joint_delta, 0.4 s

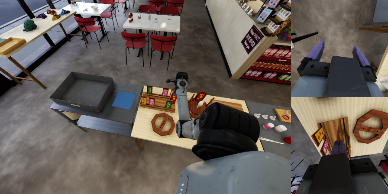R joints 3 12 69 91 7 -103 91, 186 -684 220, 0 0 -100, -21 98 0, 5. L joints -27 16 -20 135 -4 -95 29, 277 168 249, 18 0 -98, 0 -100 0, 94. Torso joints 658. Base. Head -66 55. Camera 190 -66 980, 24 -52 -82, -91 -41 0

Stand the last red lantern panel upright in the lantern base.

R473446631603457455421495 L501500499501500498501500 T499 B500500500
